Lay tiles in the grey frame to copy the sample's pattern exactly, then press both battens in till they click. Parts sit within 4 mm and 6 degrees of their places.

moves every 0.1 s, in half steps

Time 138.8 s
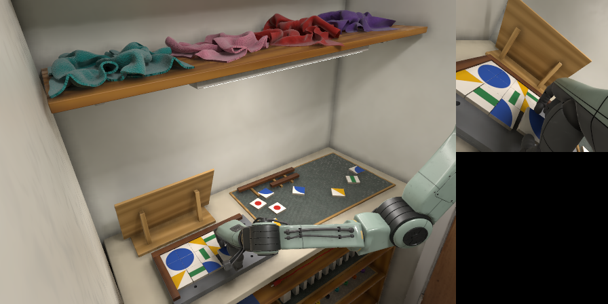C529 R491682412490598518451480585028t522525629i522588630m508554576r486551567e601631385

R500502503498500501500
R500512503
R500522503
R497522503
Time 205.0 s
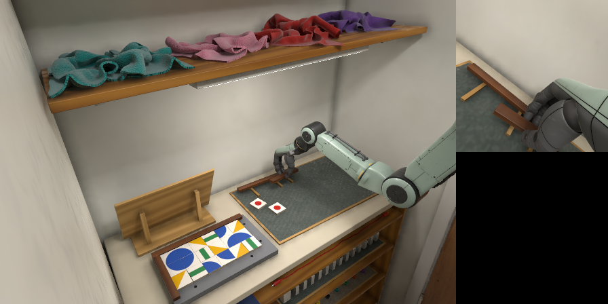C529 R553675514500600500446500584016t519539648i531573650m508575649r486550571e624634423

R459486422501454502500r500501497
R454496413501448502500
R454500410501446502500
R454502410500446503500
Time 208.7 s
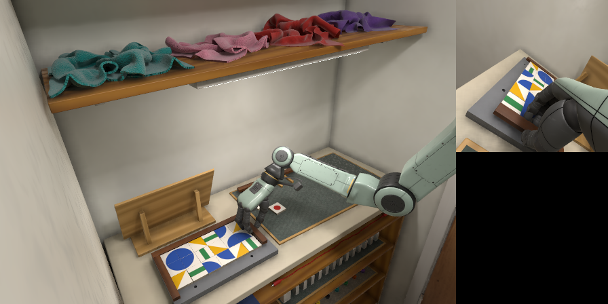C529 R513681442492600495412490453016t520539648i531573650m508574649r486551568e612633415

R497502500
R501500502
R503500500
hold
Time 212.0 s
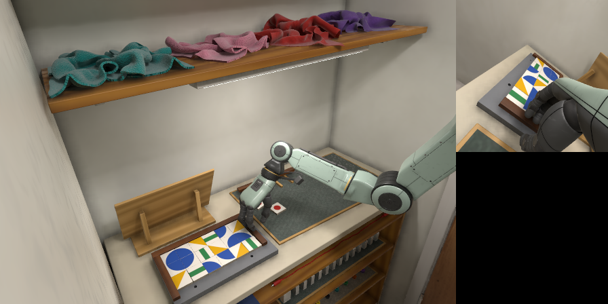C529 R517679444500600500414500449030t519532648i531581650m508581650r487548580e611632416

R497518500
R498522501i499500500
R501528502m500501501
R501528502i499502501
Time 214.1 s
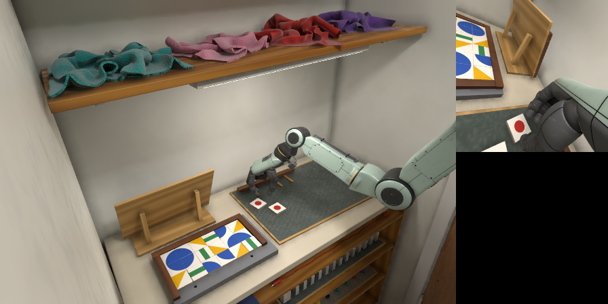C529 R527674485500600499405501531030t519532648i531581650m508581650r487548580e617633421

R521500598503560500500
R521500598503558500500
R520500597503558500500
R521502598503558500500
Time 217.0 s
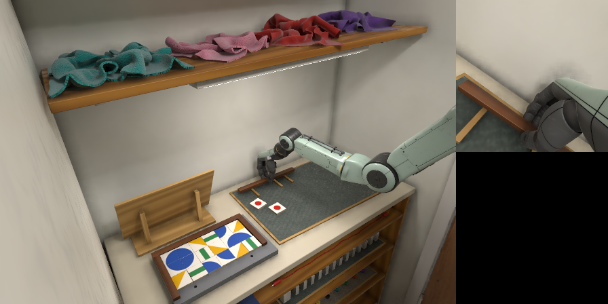C529 R536684521500600500452500588017t519537649i531572650m508573650r486549578e611626432

Rt502517494i498492497m499493496
R500498500t502517495i499490497m500491496r500500497
R500494500r500500497
R500488500r500500497
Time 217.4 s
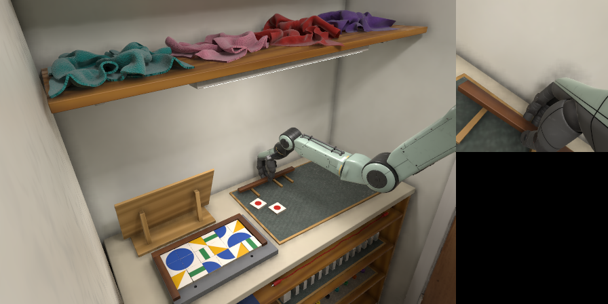C529 R536683521500600500452500588016t520537649i531572650m509572650r486549575e611626432

R500478500m499492497r500501497
R499468496i498491497r500501497
R493460480
R483458456r500501497
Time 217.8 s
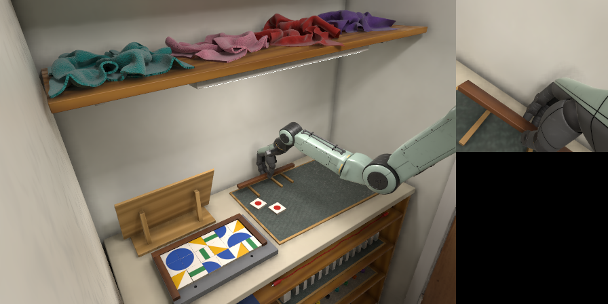C529 R534676518500600500452500588016t519537649i531572650m508572650r486549571e611627431

R471470420
R457486389503500500500
R454496376r500501498
R454498376
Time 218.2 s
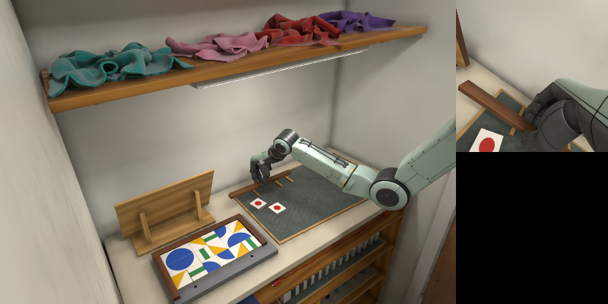C529 R525672494499600502452498588016t519537649i531572650m508572650r486551568e611631419

R456502377500498500500
R456502377
R455500377501498502500
R455500377
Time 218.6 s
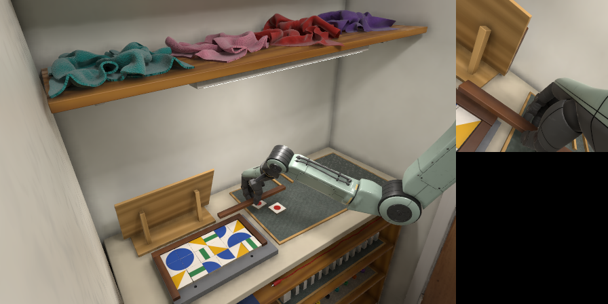C529 R514673467499600504451496587016t519537649i531572650m508572650r486551567e611634408

R455500377
R455500377498498501500
R455500377501498502500
R455500377
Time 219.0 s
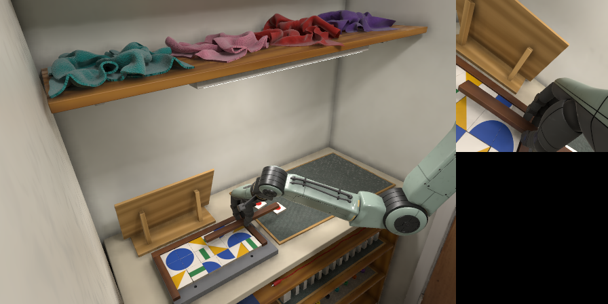C529 R505673443498600505451495587016t519537649i531572650m508572650r486551567e608634398

R455500377
R455500377498498501500
R455502380501498502500
R458508386
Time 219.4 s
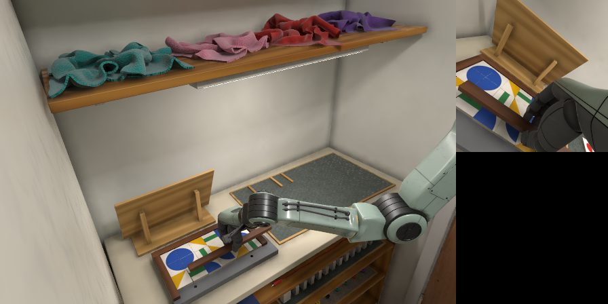C529 R493673413497600506450493586016t519537649i531572650m508572650r486551567e600631389

R467518410
R480524443
R492516475
R498502494
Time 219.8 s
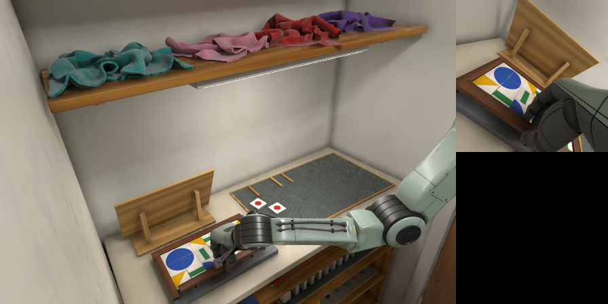C529 R489677402497600506450493586016t519537649i531572650m508572650r486551567e595628384

hold
hold
R501502502500500503500
R501506502501500504500
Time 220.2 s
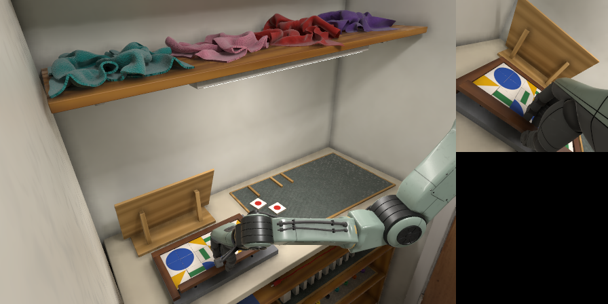C529 R489677402496600506450493586016t519537649i531572650m508572650r486551567e596628384

R501508502501500504500
R500508500501500504500
R499508498
R499508498
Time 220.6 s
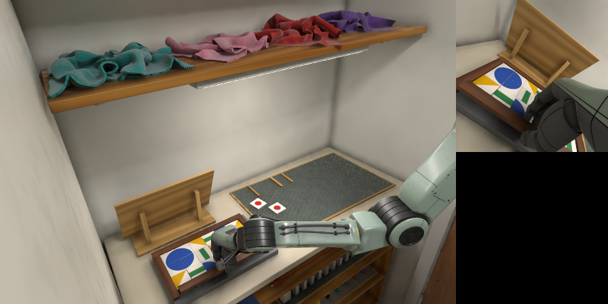C529 R489679402494600507450491586016t519537649i531572650m508572650r486551567e597629384

hold
hold
R500500500
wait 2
R500500500
R499502498
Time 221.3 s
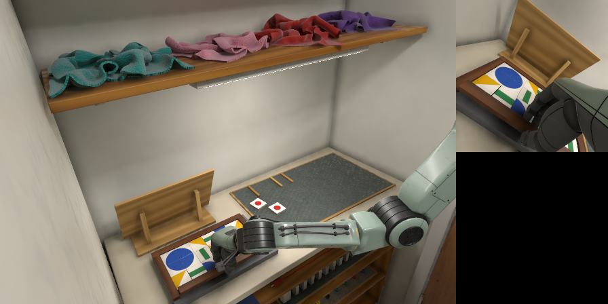C529 R489680402494600507450491586016t519537649i531572650m508572650r486551567e597629384

R499504498503500500500
R500506500
R500504500500500500500
R500502503
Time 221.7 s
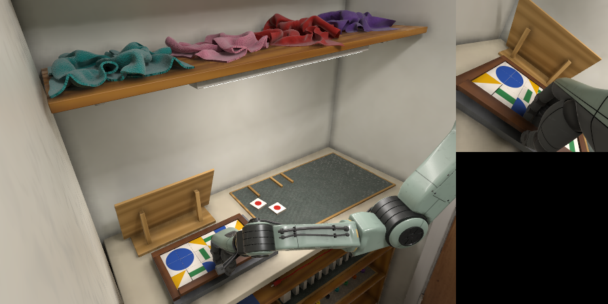C529 R488681402494600508450490586016t519537649i531572650m508572650r486551567e597629383

R498500504
R498500504
hold
R500500500499500498500
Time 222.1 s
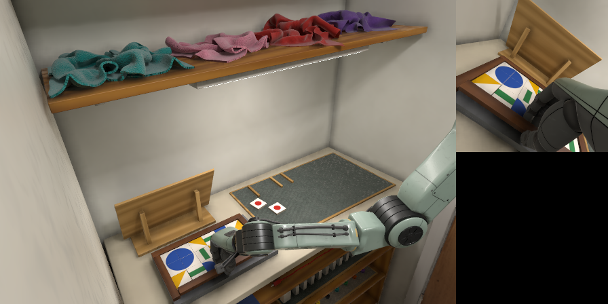C529 R488681402494600507450490586016t519537649i531572650m508572650r486551567e596629383

hold
hold
Rt501513497i499493498m500495498
R500502500t500504499i500498499m500498499
Rt500499500i500501500m500501500
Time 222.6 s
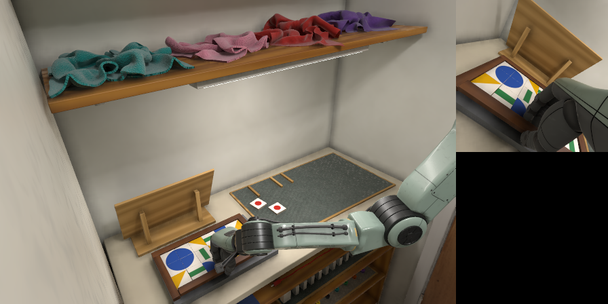C529 R488681402494600507450491586017t519536649i531572650m508572650r486551567e596628384

hold
Ri500501500m500501500
Rt500500499i500502500m500502500
Rt500498499i500504500m500504500
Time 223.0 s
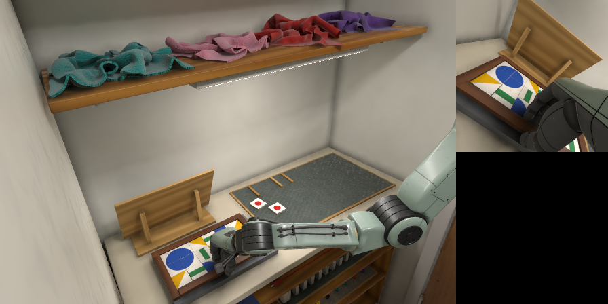C529 R488681402494600507450491586019t519534649i531573650m508573650r486551567e596628383

Rt500494499i500510500m500509500r500499504
Rt500495500i500510500m500510500r500497507
Rt500499501i499508500r500498509
Ri500501500m500501501r500499507
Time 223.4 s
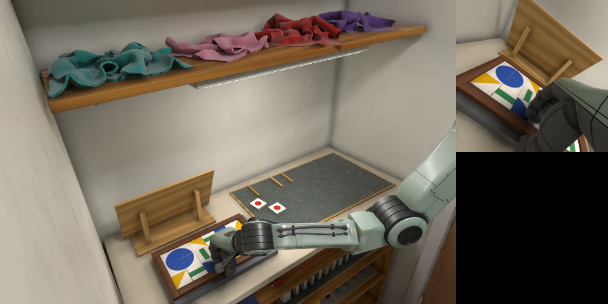C529 R488681402494600507450491586035t519530649i531583650m508583649r486549574e596628384

R500498500t500502500i500498500m500498500r500500505
Ri500497500m500497500r500500503
R500496500
R500494500r500500501
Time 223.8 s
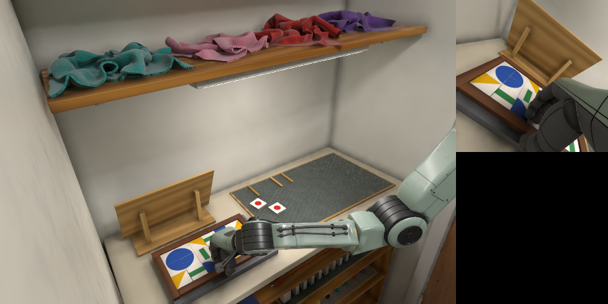C529 R488681402494600507450491586030t519532649i531581650m508581650r486549579e596628384

R500486500
R502480499
R505484490496500498500
R511494482492500494500
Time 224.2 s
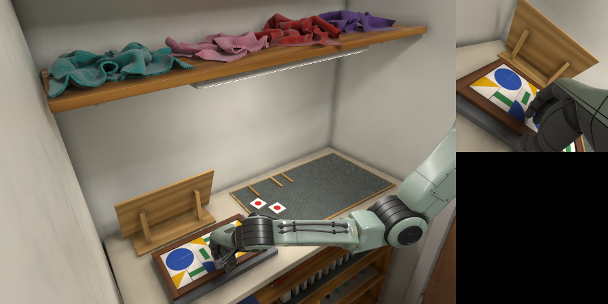C529 R489678401495600506450492586030t519532649i531581650m508580650r486549580e596628383

R513500481492498491500
R510500481493498492500
R507500489496500495500
R502500496
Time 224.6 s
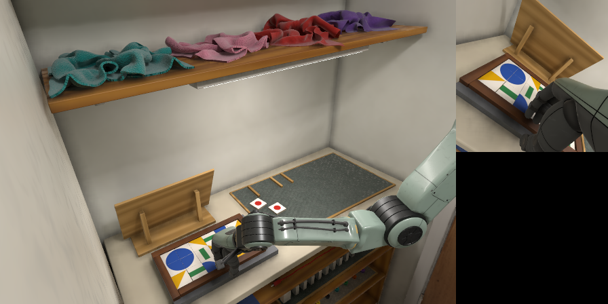C529 R491678398499600501449499586030t519532649i531581650m508580650r486549580e596628383

hold
hold
R500506500497500500500
R500512500
R501516502
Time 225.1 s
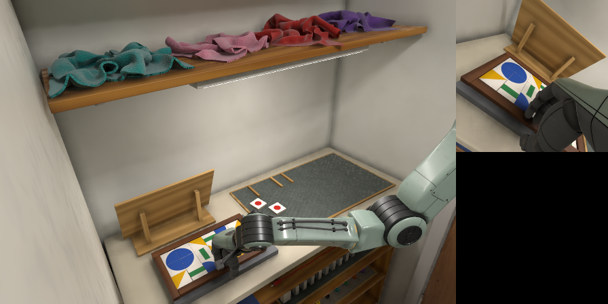C529 R491679397500600500449500586030t519532649i531581650m508580650r486549580e595628383

R498518501
R500524500
R502528499m500501501
R502528499i501503501m500502501
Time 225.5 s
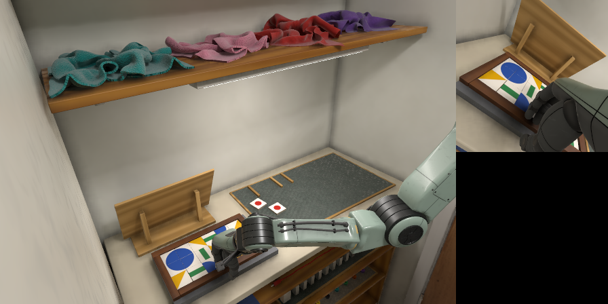C529 R490680398498600501450499586028t519532649i530578649m508579649r486548580e595628383

hold
Ri501505502m500504502
hold
R503526497t500498500i502508502m500507502
R503514497t500494500i502513502m500512502
